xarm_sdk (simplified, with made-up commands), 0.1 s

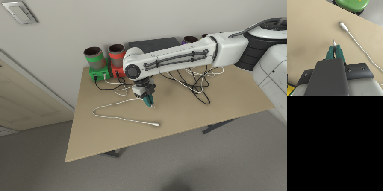R 751 85 76, -31 -21 -93, -55 84 0, 11. Base. Head -14 54. Camera 513 177 493, 56 -15 -81, -25 -97 0
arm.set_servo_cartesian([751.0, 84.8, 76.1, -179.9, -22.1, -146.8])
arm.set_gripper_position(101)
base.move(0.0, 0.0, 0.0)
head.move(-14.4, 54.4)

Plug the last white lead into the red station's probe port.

arm.set_servo_cartesian([769.9, 90.2, 78.7, -180.0, -21.4, -164.8])
arm.set_gripper_position(0)
base.move(0.0, 0.1, 0.0)
head.move(-14.6, 54.4)
